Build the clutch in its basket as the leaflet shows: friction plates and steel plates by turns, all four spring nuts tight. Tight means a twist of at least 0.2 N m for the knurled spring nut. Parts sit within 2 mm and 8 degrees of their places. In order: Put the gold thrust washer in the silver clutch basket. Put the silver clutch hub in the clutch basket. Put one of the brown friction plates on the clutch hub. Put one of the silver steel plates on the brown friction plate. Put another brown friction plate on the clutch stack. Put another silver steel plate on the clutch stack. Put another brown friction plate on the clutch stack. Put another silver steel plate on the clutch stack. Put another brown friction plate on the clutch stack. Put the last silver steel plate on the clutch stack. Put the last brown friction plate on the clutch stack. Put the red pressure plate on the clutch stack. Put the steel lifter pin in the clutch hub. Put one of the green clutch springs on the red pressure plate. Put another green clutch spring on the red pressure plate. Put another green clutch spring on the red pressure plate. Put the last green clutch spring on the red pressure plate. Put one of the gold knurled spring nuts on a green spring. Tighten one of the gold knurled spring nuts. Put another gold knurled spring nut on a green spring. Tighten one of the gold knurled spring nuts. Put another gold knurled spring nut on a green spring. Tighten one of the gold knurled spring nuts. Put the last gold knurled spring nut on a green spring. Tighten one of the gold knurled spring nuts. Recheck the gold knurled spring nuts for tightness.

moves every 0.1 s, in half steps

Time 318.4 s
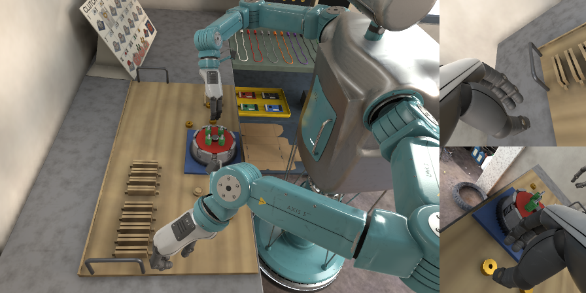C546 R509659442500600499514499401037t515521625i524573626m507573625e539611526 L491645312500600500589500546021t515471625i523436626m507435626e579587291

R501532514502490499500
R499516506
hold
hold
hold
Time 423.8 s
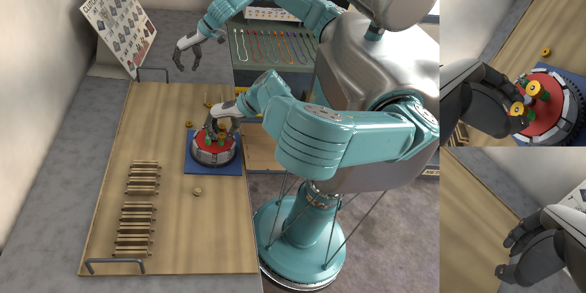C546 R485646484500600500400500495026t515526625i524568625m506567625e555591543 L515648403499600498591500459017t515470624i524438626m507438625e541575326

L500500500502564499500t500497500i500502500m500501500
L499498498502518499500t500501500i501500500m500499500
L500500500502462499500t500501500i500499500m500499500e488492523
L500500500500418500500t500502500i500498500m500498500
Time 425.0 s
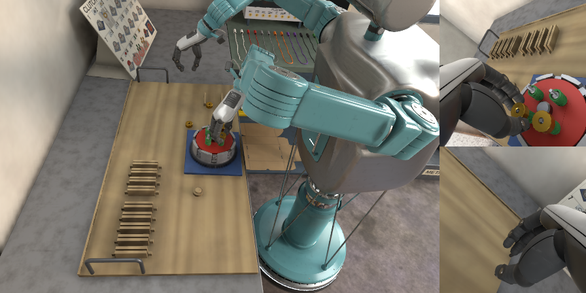C546 R484646484500600500400500495026t515526625i524568625m506567625e555591543 L514648402499600499559502581019t514472625i524438626m507438626e531578355

L500500500500538500500t502491498i499505499m499502499
L500500500499582498500t502485496i499507498m499504498e513480446
L500500500499602498500t502483495i499509497m499506497
L500500500499606498500m500505498e524488409
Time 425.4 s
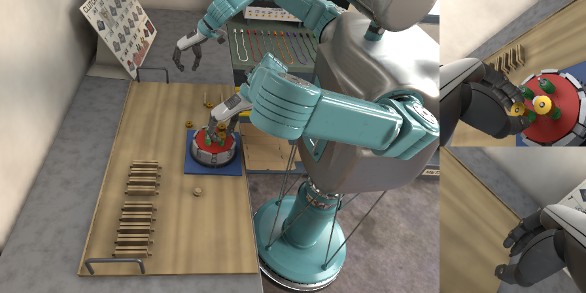C546 R485646484500600500400500495026t515526625i524568625m506567625e555591543 L514648403499600499593502536016t515470624i525439626m506439625e533575346

L500500500499606498500t501485496m500505498
L500500500499606498500e538502397
L500500500500608497500
L502500499500600497500t501489497i498506498m500504498e544506418
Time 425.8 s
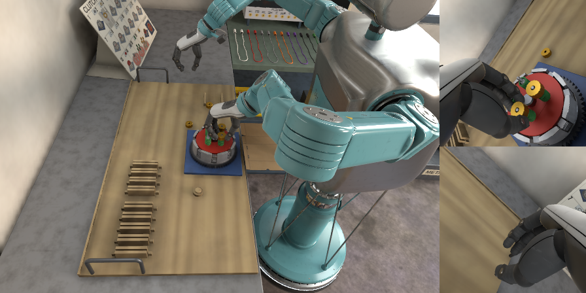C546 R485646484500600500400500495026t515526625i524568625m506567625e555590543 L514648403499600498591500460016t515470625i525438626m506438625e541575326

L502500499500564500500t500496499i499502499m500501499
L500498500500526500500t500501500i501500500m500499500
L500498500502508499500t500502500i500499500m500499500
Lt500502500i500499500m500498500
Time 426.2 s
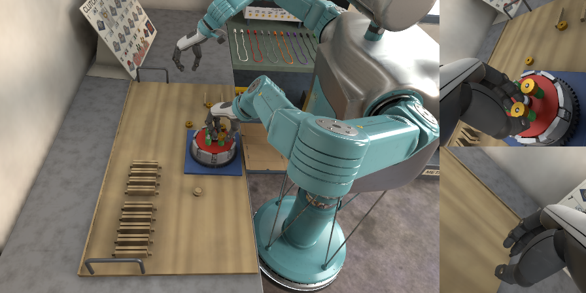C546 R485646484500600500400500495026t515526625i524568625m506567625e555591543 L514648402499600499581500441020t515472625i525436626m506437625e545576320

Lt500502500i500498500m500498500
Lt500503500i500497500m500497500
Lt500502500
Lt500501500i499497500
L500502500i499499500
L500504500500492500500t500499500
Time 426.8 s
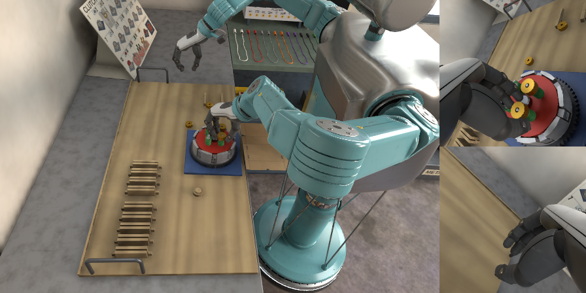C546 R485646484500600500400500495026t515526625i524568625m506567625e555591543 L515648402499600499581500442026t515474625i524432626m506433625e545576320

L500504500500456500500
L500502503500418500500e463496563
L500500503501398502500
L499502498500392503500e459494602
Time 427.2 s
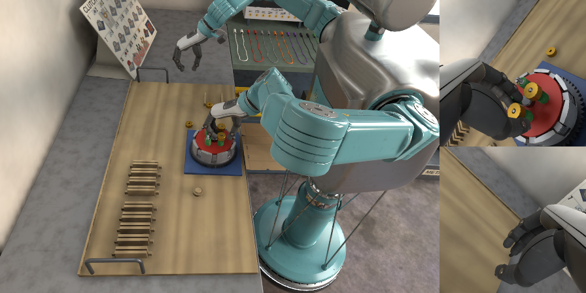C546 R485646485500600500400500495026t515526625i524568625m506567625e555591543 L515648403499600499599501488025t515473625i524433626m507433625e539576331

L498504494501392502500
L499502498501394502500t500496500i500505500m500503500e471506595
L501502502500394500500t500494500i500507500m500505500
L501500502498400501500t501499499i500507499m500505500
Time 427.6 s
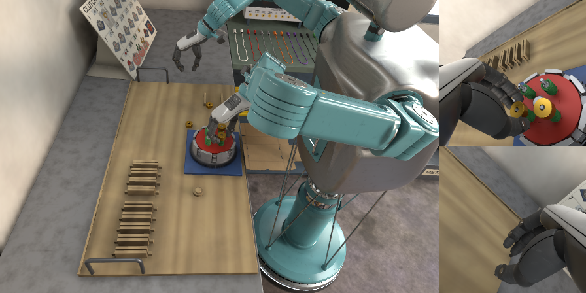C546 R485646484500600500400500495026t515526625i524568625m506567625e555591543 L514648403499600500578501562021t514472625i524436626m506436625e532577350

L500500500498436501500i500503499m500505500e492508545
L500500500500480500500t502495499i499504499m500501500e502488522
L500500500499536498500t502488498i499505499m500502499
L500500500499582498500t502483496i499507498m500503497
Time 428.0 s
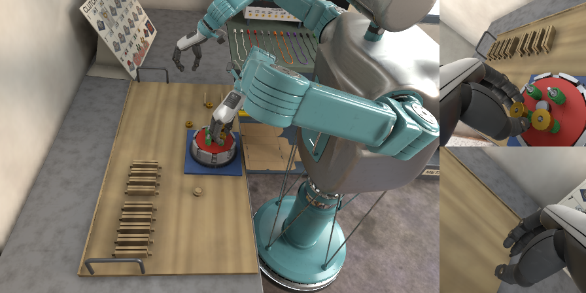C546 R485646484500600500400500495026t515526625i524568625m506567625e555591543 L514648403499600499567502574018t515471624i524438626m506438626e532576354

L500500500499602498500t501484496i498508497m500505497e518480427
L500500500499606498500
L500498500499608498500e532492400
L500498500499608498500t500486496
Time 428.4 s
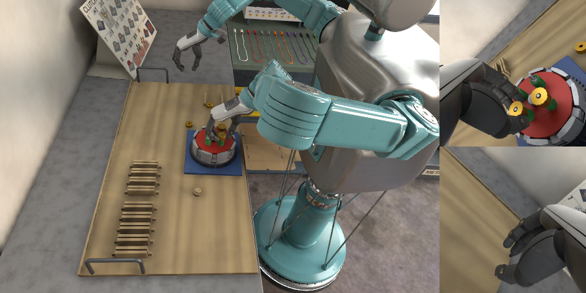C546 R485646484500600500400500495026t515526625i524568625m506567625e555591543 L514648403499600498600501507017t515470624i524438626m506438625e537574337

L500500500500606497500e543506401
L500498500502600499500t500490497i499507498m500504498
L501500502502566499500t499497499i500503499m501500499
L500500500500520500500t499501500i500501500m500499500
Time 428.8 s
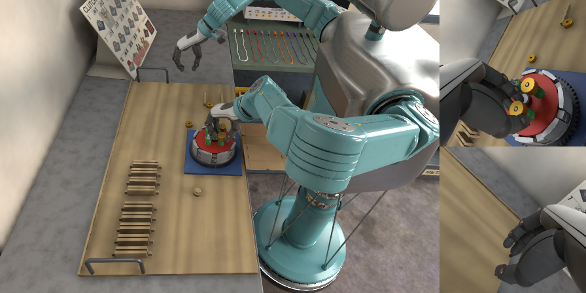C546 R485646484500600500400500495026t515526625i524568625m506567625e555590543 L515648403499600499583500444018t516470624i524437626m506437625e544575321

L500498500500462500500t499502500i500499500m500499500e486496524
L500500500501418502500t499502500i499498500m500498500
L500500500501398502500t500502500i499498500m500498500e458492585
L499502498501392502500t500502500i500498500m499498500
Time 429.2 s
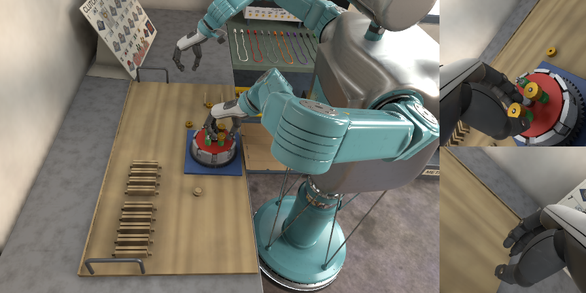C546 R485646485500600500400500495026t515526625i524568625m506567625e555591543 L515648403499600499597501478022t515472624i524435626m507434625e539574331

L499504496500392500500m499499499e465500600
L499502498500392500500t500496500i500505500m500502500
L500500500500392503500t500494500i500507500m500504501e477514590
L501500502498400501500i500507500m500504501
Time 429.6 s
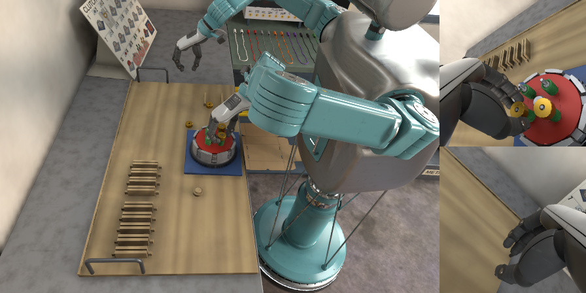C546 R485646484500600500400500495026t515526625i524568625m506567625e555590543 L515648403499600499578502562021t514471625i524437626m506435625e532576351

L500500500500436500500t501500500i500501499m500505500
L500502500500482500500m500506500
L500502500500538500500t502494498i499506498m500502499
L500500500499582498500t502488497i499509498m500502498e513478449
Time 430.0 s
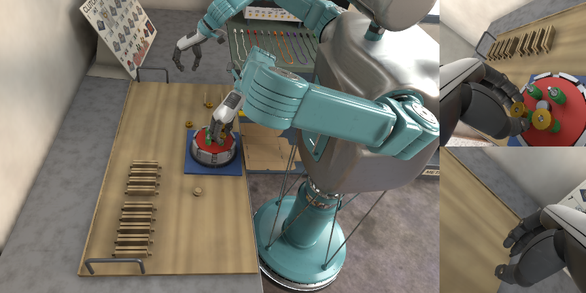C546 R485646484500600500400500495026t515526625i524568625m506567625e555590543 L514648403499600499567502574019t514472625i524437626m506439626e532577354

L500500500499602498500t501486497i499510498m500503498
L500500500499606498500t501485496m500504498
L500500500499606498500t502485496i498510497m500505498e532492405
L500500500499606498500t502485496i497511497
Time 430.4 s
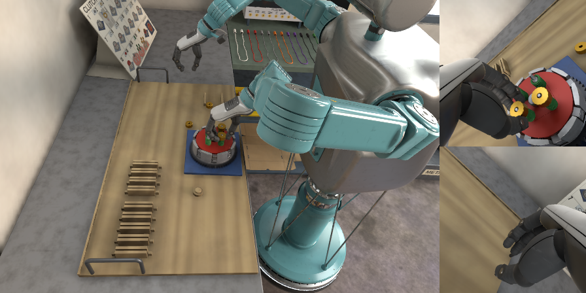C546 R485646484500600500400500495026t515526625i524568625m506567625e555590543 L514648403499600498600501506017t513470624i525438626m506438625e537574336

L501500502499606498500
L502500499500598497500t502488497i498508498m500504499e543508419
L503500500502564499500t500497499i500504499m501500500
L501500502500526500500t499501500i500501500m500499500
